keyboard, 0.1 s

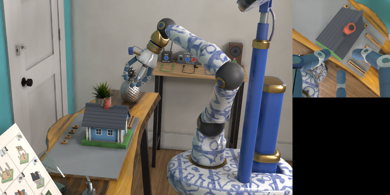R -40 479 1508, -50 87 1, -4 -3 100, 44, tips 0 -30 147, 26 15 146, -26 15 147. Base. Camera 753, 1 34 94, 100 -3 0

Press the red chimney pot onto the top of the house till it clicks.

esc
